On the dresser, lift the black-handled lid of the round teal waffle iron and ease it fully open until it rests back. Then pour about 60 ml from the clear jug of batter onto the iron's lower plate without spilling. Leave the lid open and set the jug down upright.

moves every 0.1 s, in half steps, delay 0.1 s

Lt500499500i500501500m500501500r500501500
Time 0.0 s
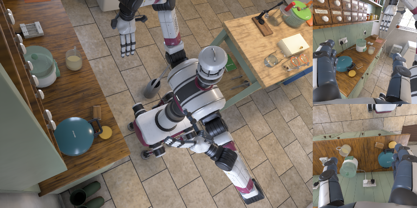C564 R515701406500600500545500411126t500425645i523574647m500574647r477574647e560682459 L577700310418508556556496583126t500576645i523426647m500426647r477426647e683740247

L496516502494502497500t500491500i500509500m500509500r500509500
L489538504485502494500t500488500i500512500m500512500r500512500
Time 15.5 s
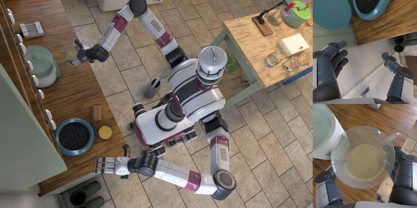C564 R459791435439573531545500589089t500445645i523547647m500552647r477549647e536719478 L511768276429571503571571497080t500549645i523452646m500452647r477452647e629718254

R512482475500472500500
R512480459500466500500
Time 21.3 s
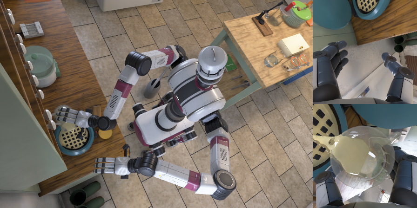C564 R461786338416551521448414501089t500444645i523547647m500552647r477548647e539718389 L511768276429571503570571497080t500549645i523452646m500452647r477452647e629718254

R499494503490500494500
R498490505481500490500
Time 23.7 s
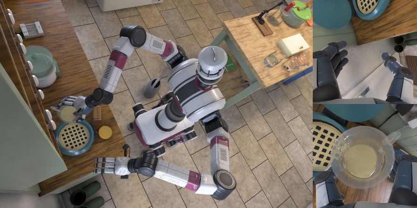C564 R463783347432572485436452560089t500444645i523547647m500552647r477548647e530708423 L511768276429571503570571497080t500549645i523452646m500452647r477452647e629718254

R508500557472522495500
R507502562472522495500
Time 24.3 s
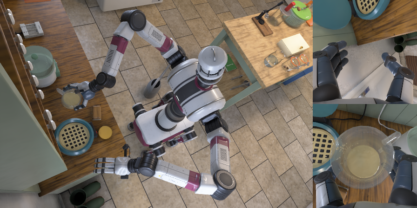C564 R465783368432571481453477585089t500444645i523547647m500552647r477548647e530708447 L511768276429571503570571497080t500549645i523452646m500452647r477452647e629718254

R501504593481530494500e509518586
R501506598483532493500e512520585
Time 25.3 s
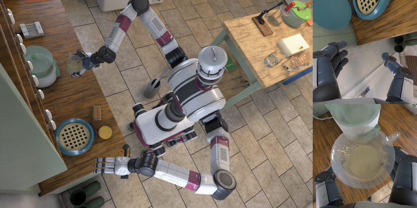C564 R463789420432573506511501599089t500444645i523547647m500552647r477549647e538718482 L511768276429571503570571497080t500549645i523452646m500452647r477452647e629718254

R489520568500538500500
R489520554503536501500
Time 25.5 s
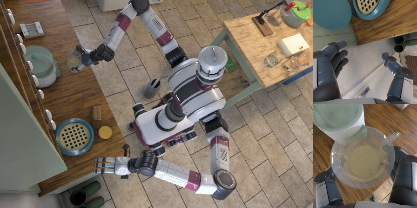C564 R461791428434573516524501597089t500444645i523547647m500552647r477549647e538719482 L511768276429571503570571497080t500549645i523452646m500452647r477452647e629717254

R489522542503534501500m500487500
R490522528500532500500
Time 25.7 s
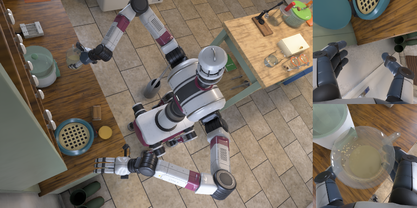C564 R460793432435573522533501594089t500444645i523547647m500552647r477549647e537720482 L511768276429571503570571497080t500549645i523452646m500452647r477452647e629717254

R492522518500528500500
R495530507500516500500
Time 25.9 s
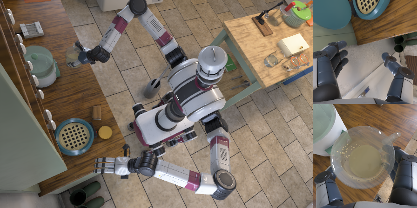C564 R459796435439573531546501589089t500444645i523547647m500552647r477549647e535720477 L511768276429571503570571497080t500549645i523452646m500452647r477452647e629717254

R499538503
R500536500500502500500e486520492
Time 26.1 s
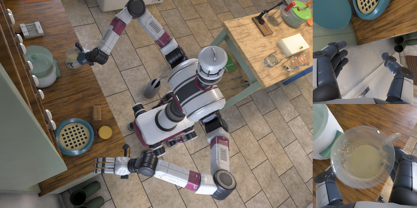C564 R459799435440573532548501588089t500444645i523547647m500552647r477549647e534720476 L511768276429571503570571497080t500549645i523452646m500452647r477452647e629717254

R500526500
R502514499
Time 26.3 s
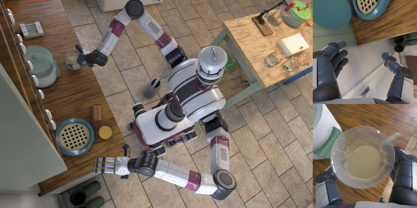C564 R459804435440573533549501587089t500444645i523547647m500552647r477549647e532723475 L511768276429571503571571497080t500549645i523452646m500452647r477452647e629717254

hold
hold
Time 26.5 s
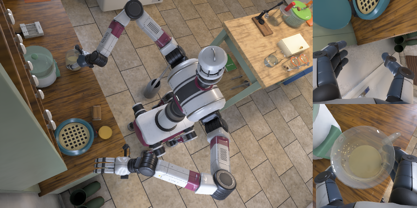C564 R459804435440573533549501587089t500444645i523547647m500552647r477549646e532723475 L512768276429571503570571497080t500549645i523452646m500452647r477452647e629717254

hold
R500502500t500522500i500487500m500490500r500487500
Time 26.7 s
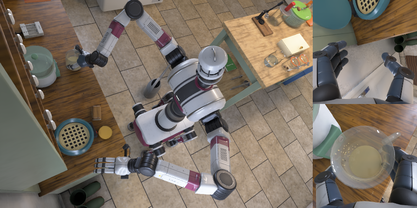C564 R459804435440573533549501587089t500444645i523547647m500552647r477549646e532723475 L511768276429571503570571497080t500549645i523452646m500452647r477452647e629717254

Rt500508500i500496500m500497500r500496500
Rt500499500i500501500m500501500r500501500
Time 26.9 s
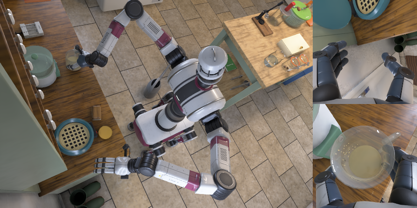C564 R459804435440573533549501587090t500444645i523547647m500552647r477549647e532723475 L512768276429571503570571497080t500549645i523452646m500452647r477452647e629717254

Rt500498500i500502500m500502500r500502500
Rt500497500i500503500m500503500r500503500
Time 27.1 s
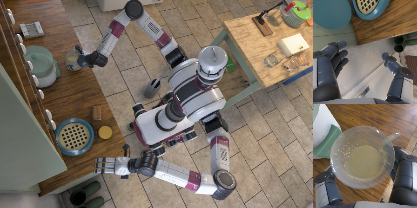C564 R459804435440573533549501587093t500442645i523548647m500553647r477550646e532723475 L511768276429571503570571497080t500549645i523452646m500452647r477452647e629717254

Rt500496500i500504500m500504500r500504500
Rt500493500i500511500m500508500r500509500
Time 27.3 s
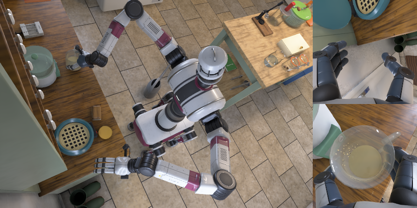C564 R459804435440573533549501587097t500441645i523550647m500555647r477552646e532723475 L511768276429571503570571497080t500549645i523452646m500452647r477452647e629717254

Rt500496500m500505500
Rt500499500
